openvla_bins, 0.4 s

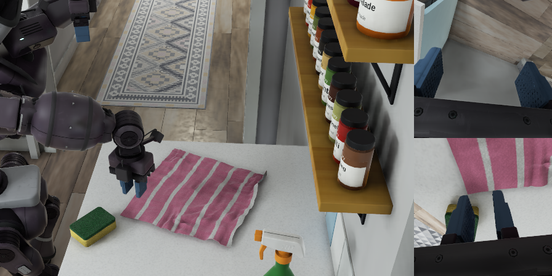R -176 121 1363, 2 81 59, 92 22 -32, 26. L -365 -318 1643, -1 81 59, -20 -58 79, 94. Camera 990, 1 -81 -59

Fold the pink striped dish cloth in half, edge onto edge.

110 143 146 129 124 127 72 128 128 128 128 128 128 255
